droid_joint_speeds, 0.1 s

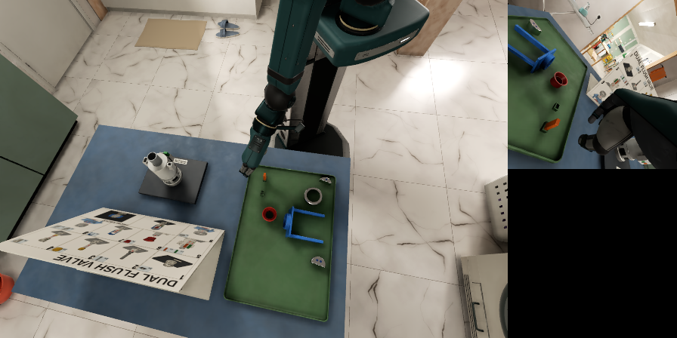R joints 65 38 126 -30 -19, 276 -461 936, -11 -23 -97, 64 -76 11, 15, tips 15 26 124, 15 68 125, 6 44 74. Torso joints 733. Base. Camera 562 -524 1582, -39 10 -91, 41 91 -7

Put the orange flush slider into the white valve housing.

[-0.24, 0.02, 0.05, 0.08, -0.63, 0.85, 0.000, 0.000, 0.000, 0.000, 0.000, 0.000, 0.000, 0.000, 0.000, 0.000, 0.000, 0.000, 0.00]
